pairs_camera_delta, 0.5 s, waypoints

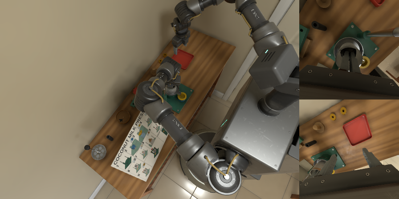R 195 -324 1154, 11 41 91, 72 -66 21, 78. L 136 -90 1154, 13 24 96, 99 7 -15, 5. Base. Camera 1993, -11 -41 -91

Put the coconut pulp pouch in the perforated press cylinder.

R: position x=+0 y=+0 z=+0 | L: position x=+3 y=+2 z=+1 grip=+2 | base forward=+0 left=+0 turn_left=+0.0
